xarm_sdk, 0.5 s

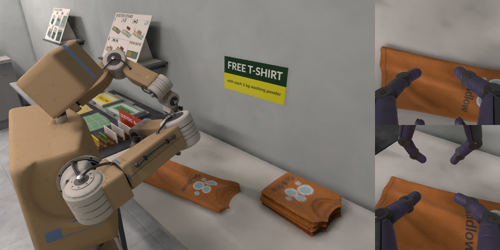R 411 132 943, 65 51 -56, 62 -78 0, 49, tips 0 -33 146, 0 32 147. L 483 190 945, 21 16 -96, 62 -78 0, 49, tips 0 33 146, 0 -32 147. Base. Camera -14 -836 1579, 42 79 -44, 87 -49 -5
right.set_servo_cartesian([411.3, 132.2, 942.8, -179.9, -55.8, 38.3])
right.set_gripper_position(331)
right.move_thumb(0.0, -33.3, 145.9)
right.move_index(0.0, 32.5, 146.7)
left.set_servo_cartesian([482.8, 189.6, 944.8, 179.8, -15.2, 38.5])
left.set_gripper_position(331)
left.move_thumb(0.0, 33.3, 146.1)
left.move_index(0.0, -32.4, 146.8)
base.move(0.0, 0.0, 0.0)

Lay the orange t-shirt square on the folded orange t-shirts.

right.set_servo_cartesian([411.5, 132.1, 942.6, -179.7, -55.8, 38.2])
right.move_thumb(0.0, -33.9, 146.2)
right.move_index(0.0, 32.9, 146.5)
left.set_servo_cartesian([483.0, 189.6, 944.7, 179.8, -15.2, 38.5])
left.set_gripper_position(330)
left.move_thumb(0.0, 33.8, 146.3)
left.move_index(0.0, -33.2, 146.2)
base.move(-28.5, 31.3, -11.4)
